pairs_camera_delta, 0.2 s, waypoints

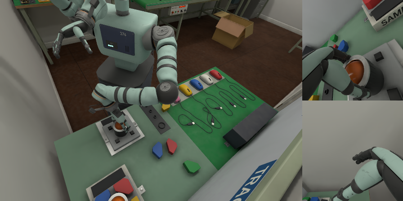R -255 -159 458, 22 97 -7, -94 19 -27, 81, tips 13 -10 103, 18 89 104, 3 90 105. L -160 131 723, -9 62 78, -82 -50 30, 70, tips 13 0 105, 18 -85 105, 3 -80 105. Base. Camera 742, 9 -62 -78

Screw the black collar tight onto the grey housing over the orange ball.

R: position x=+0 y=-1 z=+0 rotation rx=-0.1 ry=+0.2 rz=-0.1 | L: position x=+1 y=-1 z=+2 rotation rx=-1.9 ry=+10.1 rz=+12.8 grip=-14 thumb thumb_x=+0 thumb_y=-14 thumb_z=+1 index index_x=+0 index_y=+8 index_z=+2 middle middle_x=+0 middle_y=+4 middle_z=+0 | base forward=+0 left=+0 turn_left=+0.0
